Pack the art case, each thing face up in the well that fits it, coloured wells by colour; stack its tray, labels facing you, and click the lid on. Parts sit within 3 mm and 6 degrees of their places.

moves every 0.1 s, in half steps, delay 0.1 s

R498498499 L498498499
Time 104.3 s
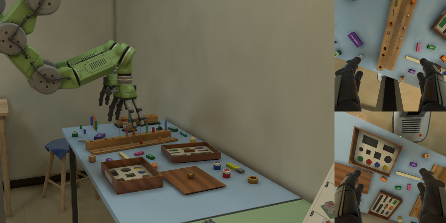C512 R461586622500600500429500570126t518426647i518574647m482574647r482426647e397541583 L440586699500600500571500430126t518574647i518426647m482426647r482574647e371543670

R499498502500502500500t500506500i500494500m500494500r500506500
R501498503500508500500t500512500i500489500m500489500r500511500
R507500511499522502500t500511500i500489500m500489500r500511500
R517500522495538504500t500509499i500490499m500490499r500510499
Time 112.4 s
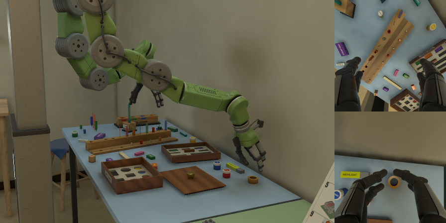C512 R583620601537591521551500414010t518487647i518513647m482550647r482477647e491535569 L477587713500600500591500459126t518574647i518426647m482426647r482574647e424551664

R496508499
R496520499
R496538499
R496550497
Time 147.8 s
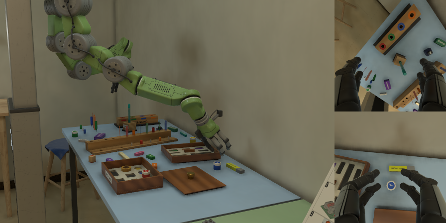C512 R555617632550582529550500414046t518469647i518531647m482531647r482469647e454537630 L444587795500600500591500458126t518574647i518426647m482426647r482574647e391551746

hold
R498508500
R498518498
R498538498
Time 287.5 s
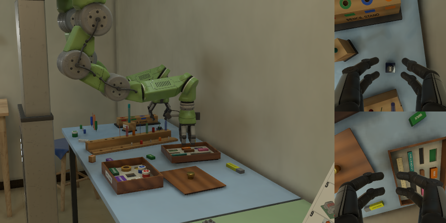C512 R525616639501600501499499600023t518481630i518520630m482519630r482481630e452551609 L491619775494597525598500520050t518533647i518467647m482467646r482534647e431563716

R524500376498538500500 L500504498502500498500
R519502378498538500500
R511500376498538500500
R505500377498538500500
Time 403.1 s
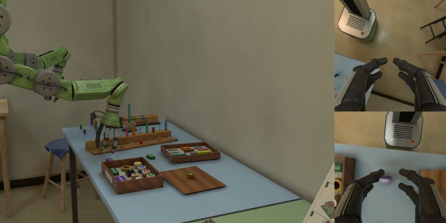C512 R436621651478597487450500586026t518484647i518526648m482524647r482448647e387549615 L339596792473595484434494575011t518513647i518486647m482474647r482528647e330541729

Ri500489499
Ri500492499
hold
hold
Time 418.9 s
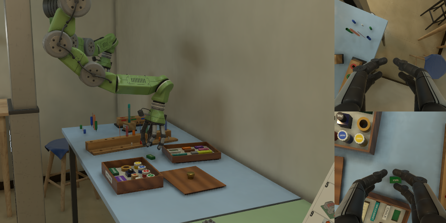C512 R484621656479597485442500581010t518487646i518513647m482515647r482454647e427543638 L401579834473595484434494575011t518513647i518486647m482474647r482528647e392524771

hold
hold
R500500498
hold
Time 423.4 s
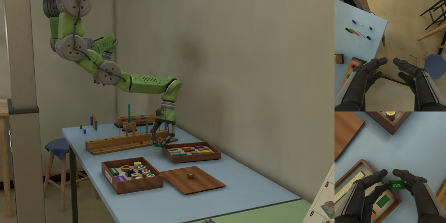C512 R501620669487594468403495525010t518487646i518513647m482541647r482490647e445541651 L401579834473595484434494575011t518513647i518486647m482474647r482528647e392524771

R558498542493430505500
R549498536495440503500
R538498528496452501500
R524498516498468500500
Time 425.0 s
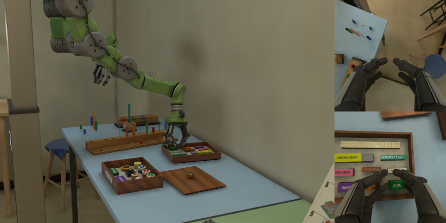C512 R515628678503591460404491473010t518487646i518513647m482541648r482490647e455539663 L401579834473595484434494575011t518513647i518486647m482474647r482528647e392524771

R500498502
R502498502502500498500
R500500498511500498500
R499502492517500497500
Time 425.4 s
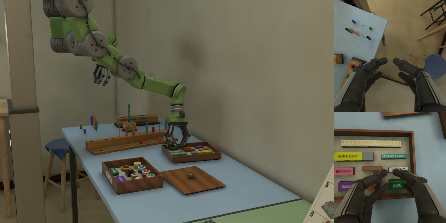C512 R515628679504592461404492473010t518487646i518513647m482541648r482491647e454539662 L401579834473595484434494575011t518513647i518486647m482474647r482528647e392524771

R496502489521500495500
R494502487521500493500
R495502491515500496500
hold
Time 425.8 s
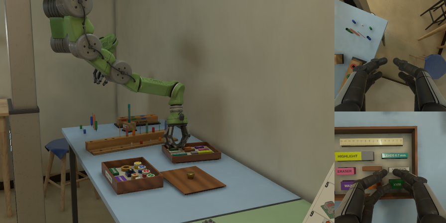C512 R515628678507597475404500473010t518487646i518513647m482536647r482495645e448544654 L401579834473595484434494575011t518513647i518486647m482474647r482528647e392524771

hold
hold
Rm500506500r500494502
Rm500509500r500490503
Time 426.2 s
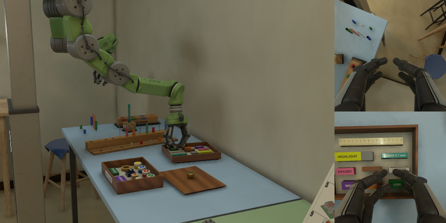C512 R515629678507597476404500473010t518487646i518513647m482536647r482495645e448544654 L401579834473595484434494575011t518513647i518486647m482474647r482528647e392524771

Rm500512500r500487504
Rm500512500r500497501
Rm500501500r500503499
Rm500494499
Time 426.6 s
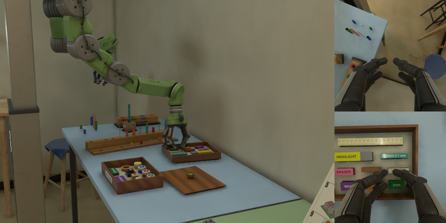C512 R515629678507597476404500473010t518487646i518513647m482547647r482486648e448544654 L401579834473595484434494575011t518513647i518486647m482474647r482528647e392524771

Rm500490499
Rr500502499
hold
hold
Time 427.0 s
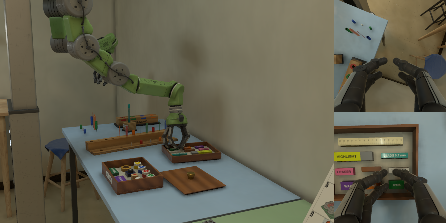C512 R515629678507597476404500473010t518487647i518513647m482539646r482490647e448544654 L401579834473595484434494575011t518513647i518486647m482474647r482528647e392524771

R498492498
R498484498
R499482496
R499484496
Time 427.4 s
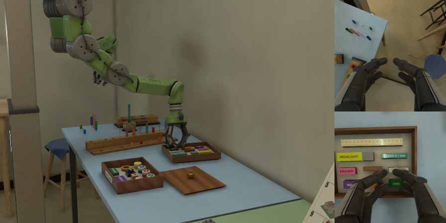C512 R515627678507597476404500472010t518487647i518513647m482538646r482490646e447544654 L401579834473595484434494575011t518513647i518486647m482474647r482528647e392524771

R500488498
hold
hold
hold
R500492498500506500500t500497500i500503500m500479500r500493500
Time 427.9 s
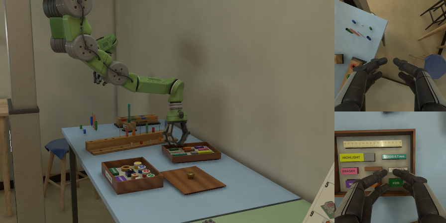C512 R515625678507597476404500473010t518487647i518513647m482537646r482490646e447544654 L401579834473595484434494575011t518513647i518486647m482474647r482528647e392524771

R501482496502512500500
R507474495504526501500t500497500i500503500
R513472494508544501500
R517482493510560502500m500497500
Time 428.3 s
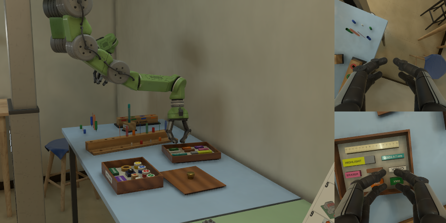C512 R517620677501598479400500498017t518484647i518516647m482517646r482484646e450541654 L401579834473595484434494575011t518513647i518486647m482474647r482528647e392524771

R522492491512570500500
R522498491512574498500
R520498491511574496500
R518498491511574494500
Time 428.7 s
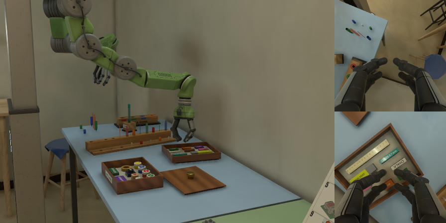C512 R521620676493599489414500550017t518483647i518516647m482516646r482484647e457537653 L401579834473595484434494575011t518513647i518486647m482474647r482528647e392524771

R520496491511574492500
R520498491509574491500
R517500493508572491500
R515500492506564491500
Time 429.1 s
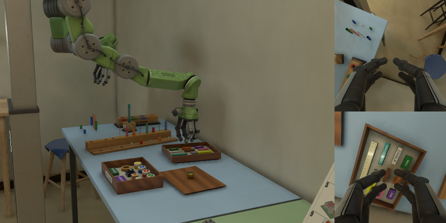C512 R525620675496600497446500584017t518483647i518516647m482516646r482484647e458536650 L401579834473595484434494575011t518513647i518486647m482474647r482528647e392524771

R513498494505552493500
R507498495503534494500
R503500496501518496500
hold
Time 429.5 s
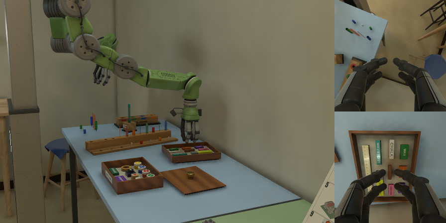C512 R527620675500600500472500596017t518483647i518516647m482516646r482484647e457537649 L401579834473595484434494575011t518513647i518486647m482474647r482528647e392524771

R500498498
hold
hold
hold
R498508498
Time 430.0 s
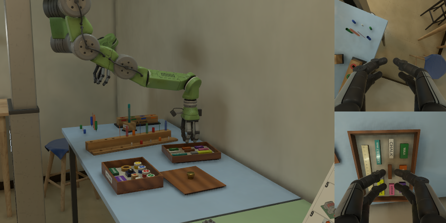C512 R527620675500600500472500596017t518483647i518516647m482516646r482484647e457537649 L401579834473595484434494575011t518513647i518486647m482474647r482528647e392524771

R498518498
R500536498
R500550498
R500544498
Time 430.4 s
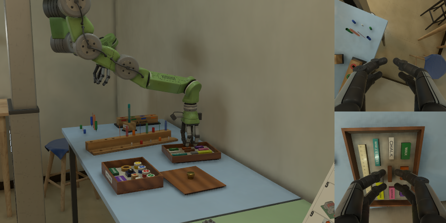C512 R528627675500600500472500596017t518483647i518516647m482516646r482484647e460537650 L401579834473595484434494575011t518513647i518486647m482474647r482528647e392524771

R498528498
hold
R496502497
hold
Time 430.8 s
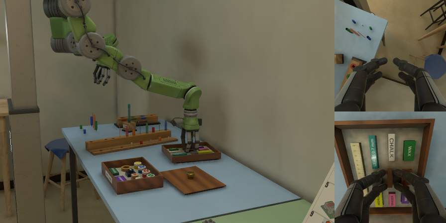C512 R528631675500600500472500596017t518483647i518516647m482516646r482485646e461537650 L401579834473595484434494575011t518513647i518486647m482474647r482528647e392524771

Rr500497501
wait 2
Rr500497502
hold
Rr500497502
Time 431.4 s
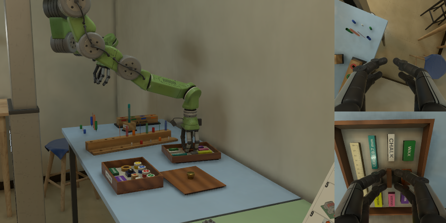C512 R528631675500600500472500596017t518483647i518516647m482516646r482484647e461537650 L401579834473595484434494575011t518513647i518486647m482474647r482528647e392524771

hold
Rr500497501
hold
Rt500505500i500495500m500495500r500501500
hold
Rt500500499i500494500m500495500
Rt500498500i500494500m500495500
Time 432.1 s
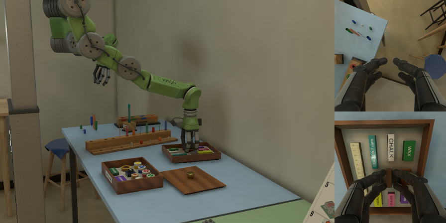C512 R528631675500600500472500596010t518486647i518512647m482512647r482485647e461537650 L401579834473595484434494575011t518513647i518486647m482474647r482528647e392524771

Ri500499500m500495500
Rm500495500
Rt500510496i500485493m500487494r500515494
Rt500521490i500470483m500472483r500530485
Rt500529483i500460471m500462471r500542473
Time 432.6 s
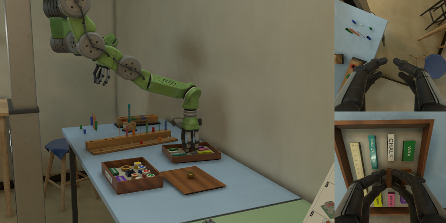C512 R528631675500600500472500596007t518486646i518509646m482508647r482485646e461538650 L401579834473595484434494575011t518513647i518486647m482474647r482528647e392524771

Rt500528484i500461472
Ri500462473m500463473r500540474
Rt500527485
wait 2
R498492500502496500500
R494484501502488500500
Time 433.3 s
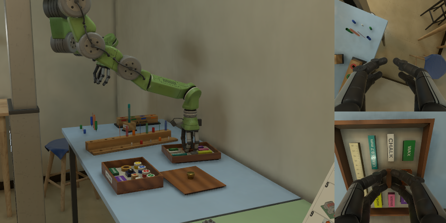C512 R527631675500600500471500596005t518487645i518508646m482508646r482486646e461538650 L401579834473595484434494575011t518513647i518486647m482474647r482528647e392524771

R487460508500470500500
R476438512500452500500
R469420519500436500500e458506495
R462414520500424500500
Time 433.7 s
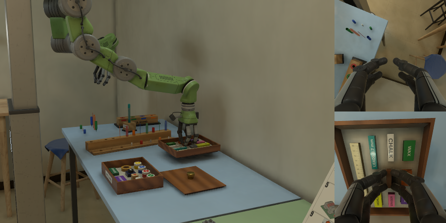C512 R522618679500600501437499577005t518487646i518508646m482508646r482486646e453539649 L401579834473595484434494575011t518513647i518486647m482474647r482528647e392524771

R462426522500420500500
R462446522500418500500
R464472523500420500500
R464486523500420500500
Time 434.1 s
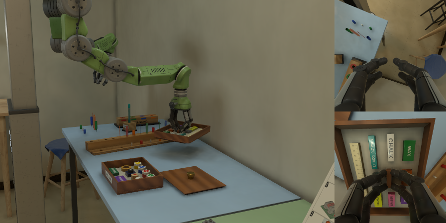C512 R515609683500600501406500535005t518487646i518508646m482508646r482486646e446540649 L401579834473595484434494575011t518513647i518486647m482474647r482528647e392524771

R464496523500420502500
R464496523500422500500
R467496519500430500500
R470496513500442500500
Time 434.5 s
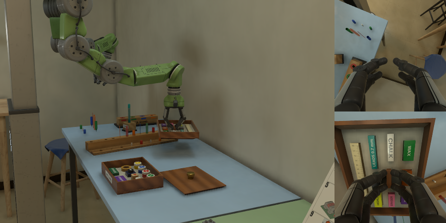C512 R507608688499600500404499474005t518487646i518508646m482508646r482486646e441542649 L401579834473595484434494575011t518513647i518486647m482474647r482528647e392524771

R480496509500462500500
R491496503500480500500
R496498499502492500500
hold
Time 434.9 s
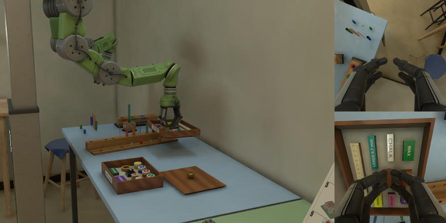C512 R505608690499600500408499460005t518487646i518508646m482508646r482486646e440543649 L401579834473595484434494575011t518513647i518486647m482474647r482528647e392524771

hold
hold
hold
B498495500
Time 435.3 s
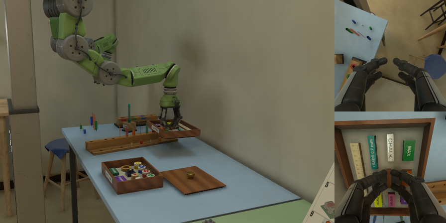C512 R505609690499600500408499461005t518487646i518508646m482508646r482486646e440543649 L401579834473595484434494575011t518513647i518486647m482474647r482528647e392524771

B493486500
B488475500
B483466499
B479458499
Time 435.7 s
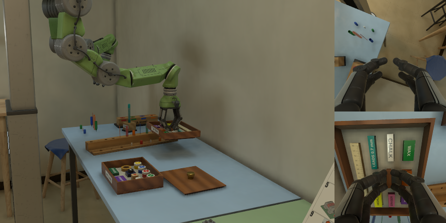C512 R505609680499600500408499461005t518487646i518508646m482508646r482486646e439543638 L401579825473595484434494575011t518513647i518486647m482474647r482528647e391524760

B475451499
B473445500
B471442500
B471441500
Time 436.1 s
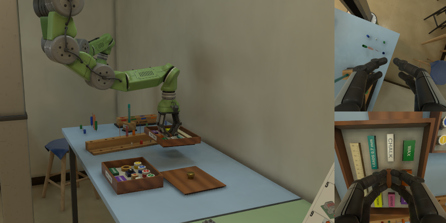C512 R503609653499600500408499461005t518487646i518508646m482508646r482486646e437543613 L399579798473595484434494575011t518513647i518486647m482474647r482528647e390524735

Rm500464474r500540473 B471441499
B472442499
B473445499
B475451500
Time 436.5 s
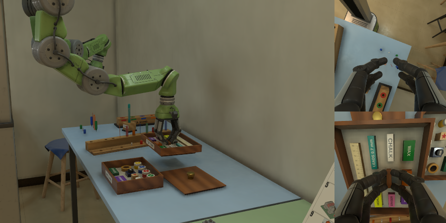C512 R501609625499600500408499461005t518487646i518508646m482508646r482486646e436543585 L398579770473595484434494575011t518513647i518486647m482474647r482528647e388524707

B479458500
B483466499
B487474499
B492484500
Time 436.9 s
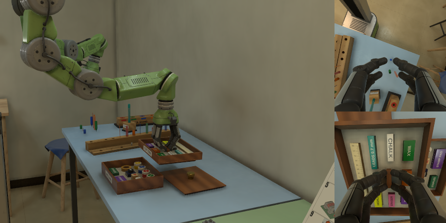C512 R500609607499600501408500461005t518487646i518508646m482508646r482486646e434543568 L397578752473595485434493575011t518513647i518486647m482474647r482528647e387524690

hold
hold
R497498506 B500500500
R499506508498500498500
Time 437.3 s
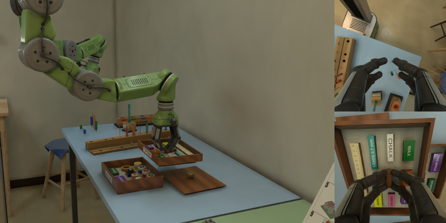C512 R500609607499600500408499461005t518487646i518508646m482508646r482486646e434543566 L397579751473595484434494575011t518513647i518486647m482474647r482528647e387524688

R499514508498498498500
R500516502
R500514498
R498510498
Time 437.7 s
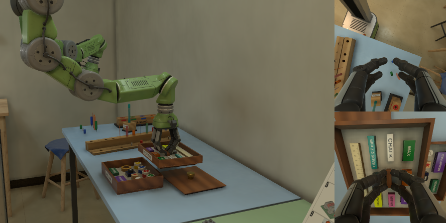C512 R500613607500600499408499460005t518487646i518508646m482508646r482486646e435543567 L397579750473595484434494575011t518513647i518486647m482474647r482528647e387524688

R500502500
hold
hold
hold
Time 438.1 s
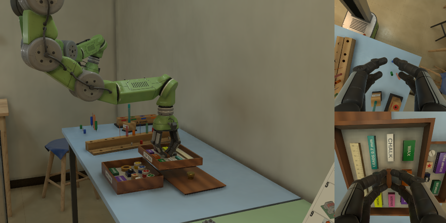C512 R500614608500600499408500460005t518487646i518508646m482508646r482486646e435544567 L397579751473595484434494575011t518513647i518486647m482474647r482528647e387524688

hold
R495496495
R486496496
R467496493500500498500
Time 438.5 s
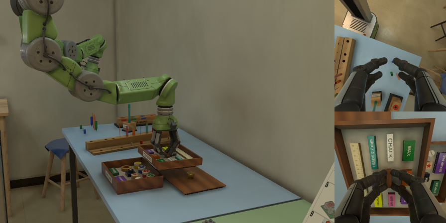C512 R499614607500600499408500460005t518487646i518508646m482508646r482486646e434544566 L397579751473595484434494575011t518513647i518486647m482474647r482528647e387524688

R445496487501500496500
R426496482501500494500
R412496478501500494500
R406498477501502494500
